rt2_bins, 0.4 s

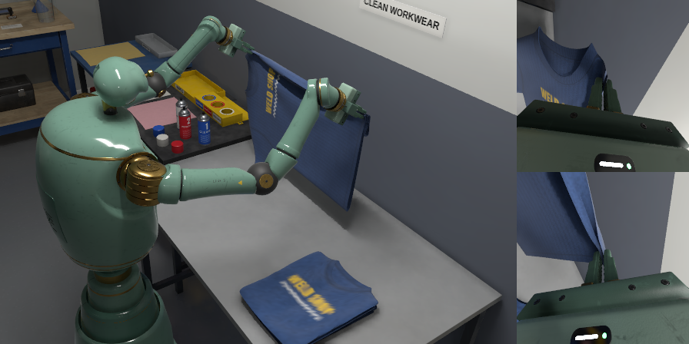R 742 -315 474, 85 0 -53, 53 0 85, 6. L 740 313 477, 85 0 -53, 53 0 85, 5. Base. Camera -332 -1337 1194, 47 69 -55, 83 -55 3

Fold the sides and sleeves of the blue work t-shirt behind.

0 156 128 149 128 100 127 255 156 128 150 128 99 127 239 128 128 128
